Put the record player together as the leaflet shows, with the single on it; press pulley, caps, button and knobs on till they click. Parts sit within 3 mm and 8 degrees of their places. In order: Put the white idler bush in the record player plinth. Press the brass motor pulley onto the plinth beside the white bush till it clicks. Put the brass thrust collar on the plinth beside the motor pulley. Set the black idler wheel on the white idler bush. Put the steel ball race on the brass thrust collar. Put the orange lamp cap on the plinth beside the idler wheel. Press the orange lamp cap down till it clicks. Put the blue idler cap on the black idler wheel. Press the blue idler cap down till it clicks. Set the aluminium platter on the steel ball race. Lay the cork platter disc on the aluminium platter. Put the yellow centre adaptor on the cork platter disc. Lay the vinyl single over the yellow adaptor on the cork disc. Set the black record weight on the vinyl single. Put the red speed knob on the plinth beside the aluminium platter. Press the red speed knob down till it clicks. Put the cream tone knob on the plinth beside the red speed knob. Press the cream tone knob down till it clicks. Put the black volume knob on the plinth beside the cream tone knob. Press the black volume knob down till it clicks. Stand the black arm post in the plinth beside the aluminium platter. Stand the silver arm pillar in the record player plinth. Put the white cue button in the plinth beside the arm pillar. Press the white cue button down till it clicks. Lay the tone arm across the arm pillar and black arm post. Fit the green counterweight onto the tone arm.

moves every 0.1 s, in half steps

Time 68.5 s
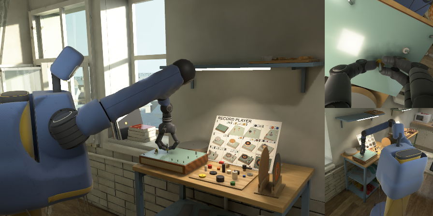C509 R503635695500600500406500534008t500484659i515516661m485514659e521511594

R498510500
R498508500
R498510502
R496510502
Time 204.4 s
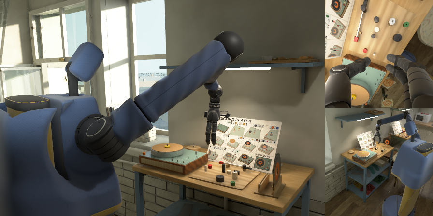C509 R565605637493600500473498404038t500468677i515528678m485528678e559487530

R584486421501444498500t500505500i500496500m500495500e520514437
R584486424503444497500t500505500i500496500m500496500e520518437
R586488423503444497500t500503499
R586486423503444497500t500503500
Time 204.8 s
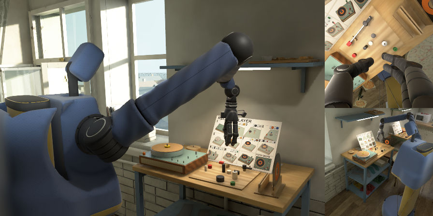C509 R584603620494600500514500401024t500476677i515522678m485522678e563489515

R584486424503444497500t500505498i500497499m500496499e503500451
R583488423501444496500t500499500i500501500m500499500e511514452
R586488423502444494500t500499500i500501500m500501500
R586490423502444494500i500501501
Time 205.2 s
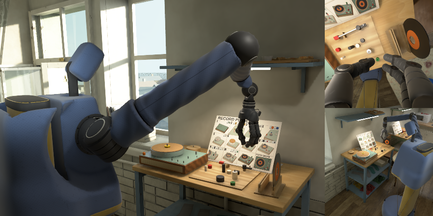C509 R601601606495600500547502412020t500478676i515521677m485520678e564490503

R586486425499442494500t500500501
R585488427499446494500e503506474
R582490430499452494500e511520470
R572496437499466494500
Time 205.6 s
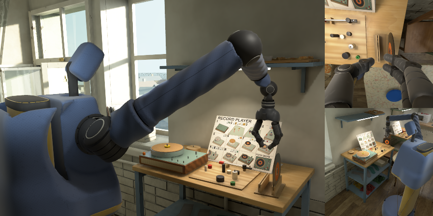C509 R622599588499600500580501441022t500477677i515522678m485522678e564490496

R555500452500484497500
R530500473
R510498490
hold
